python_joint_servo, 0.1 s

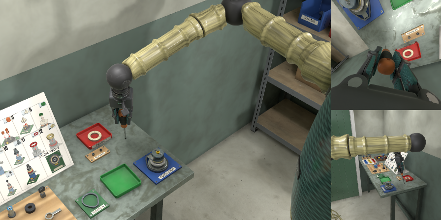R joints 93 50 70 97 78 81 -51, 779 -347 169, 4 -24 -97, 98 18 0, 31. Torso joints 806. Camera 410 780 1201, 14 -75 -64, -98 -22 4
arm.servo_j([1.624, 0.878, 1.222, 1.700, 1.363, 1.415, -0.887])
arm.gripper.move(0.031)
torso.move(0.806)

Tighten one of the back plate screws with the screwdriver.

arm.servo_j([1.599, 0.943, 1.316, 1.757, 1.390, 1.439, -1.061])
arm.gripper.move(0.022)
torso.move(0.812)
